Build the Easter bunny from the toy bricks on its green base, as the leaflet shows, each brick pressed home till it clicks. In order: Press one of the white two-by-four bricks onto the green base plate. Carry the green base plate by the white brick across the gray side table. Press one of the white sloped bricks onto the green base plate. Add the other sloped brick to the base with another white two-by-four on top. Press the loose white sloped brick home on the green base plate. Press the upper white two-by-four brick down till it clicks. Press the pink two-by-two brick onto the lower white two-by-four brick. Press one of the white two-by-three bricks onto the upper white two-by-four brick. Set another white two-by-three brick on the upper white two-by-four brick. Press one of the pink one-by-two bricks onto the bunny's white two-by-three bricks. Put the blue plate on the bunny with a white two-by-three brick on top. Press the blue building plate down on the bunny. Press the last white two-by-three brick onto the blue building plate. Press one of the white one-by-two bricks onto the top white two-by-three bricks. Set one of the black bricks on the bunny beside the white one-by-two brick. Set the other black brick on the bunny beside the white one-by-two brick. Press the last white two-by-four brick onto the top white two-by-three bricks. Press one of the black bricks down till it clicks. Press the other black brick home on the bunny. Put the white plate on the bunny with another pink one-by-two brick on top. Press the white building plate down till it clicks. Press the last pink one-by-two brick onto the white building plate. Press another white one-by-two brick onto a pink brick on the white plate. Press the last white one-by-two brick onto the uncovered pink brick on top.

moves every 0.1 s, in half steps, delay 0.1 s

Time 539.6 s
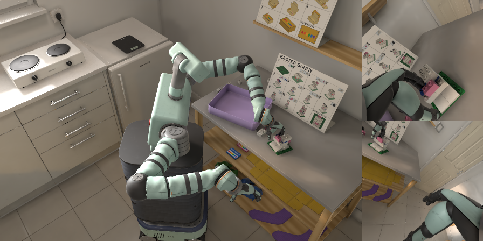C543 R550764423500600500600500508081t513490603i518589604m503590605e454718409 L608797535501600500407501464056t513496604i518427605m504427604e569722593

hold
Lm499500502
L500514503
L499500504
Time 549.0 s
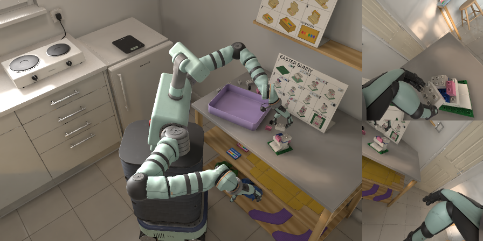C543 R550764423500600500600500508081t513490603i518589604m503590605e454718409 L616784543500600499407500536043t513489605i518433606m503433605e563719618

L502500497500428500500e515478432
L502500497500430500500
L502504497503438500500
L501510498503450500500
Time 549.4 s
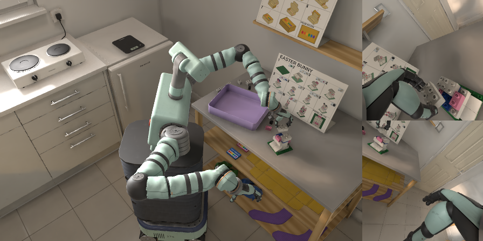C543 R550764423500600500600500508081t513490603i518589604m503590605e454717409 L617784542501600498401500483043t513489605i518433606m503433605e565714606

L500512500503468500500
L499512502500486500500
L498506503500494500500
hold
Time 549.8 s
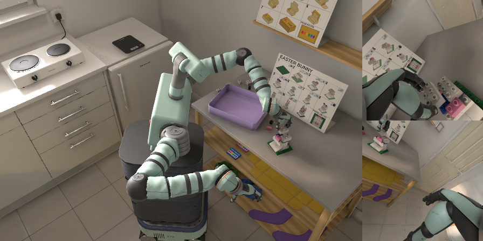C543 R550764423500600500600500508081t513490603i518589604m503590605e454717409 L617788542501600499407500464043t513489605i518433606m503433605e567714597

hold
hold
L497506500497502498500
L497514500494502498500
L497518500
